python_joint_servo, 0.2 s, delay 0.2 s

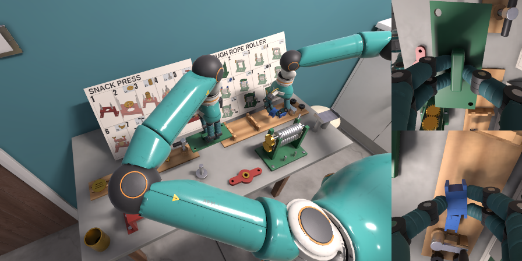R joints 132 56 -100 96 109 -74 44, 530 -108 77, 0 1 -100, 95 33 1, 18, tips 0 -18 145, 12 17 146, -12 17 146. L joints 123 87 -69 114 -67 99 58, 446 250 205, 2 -2 -100, 100 0 2, 8, tips 0 13 145, 12 -12 146, -12 -12 146. Torso joints 372. Base. Camera 54 446 726, 61 -24 -75, -41 -91 -5
right.servo_j([2.298, 0.986, -1.741, 1.680, 1.897, -1.300, 0.761])
right.gripper.move(0.018)
right.move_thumb(0.000, -0.018, 0.145)
right.move_index(0.012, 0.017, 0.146)
right.move_middle(-0.012, 0.017, 0.146)
left.servo_j([2.154, 1.511, -1.210, 1.987, -1.177, 1.729, 1.017])
left.gripper.move(0.008)
left.move_thumb(0.000, 0.013, 0.145)
left.move_index(0.012, -0.012, 0.146)
left.move_middle(-0.012, -0.012, 0.146)
torso.move(0.372)
base.move(0.000, 0.000, 0.000)

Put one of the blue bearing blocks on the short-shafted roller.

right.servo_j([2.425, 1.006, -1.664, 1.670, 2.003, -1.449, 0.646])
right.gripper.move(0.003)
right.move_thumb(0.000, -0.005, 0.140)
right.move_index(0.012, 0.008, 0.143)
right.move_middle(-0.012, 0.008, 0.143)
left.servo_j([2.157, 1.511, -1.208, 1.986, -1.176, 1.732, 1.017])
left.gripper.move(0.000)
left.move_thumb(0.000, -0.011, 0.132)
left.move_index(0.012, 0.010, 0.136)
left.move_middle(-0.012, 0.010, 0.135)
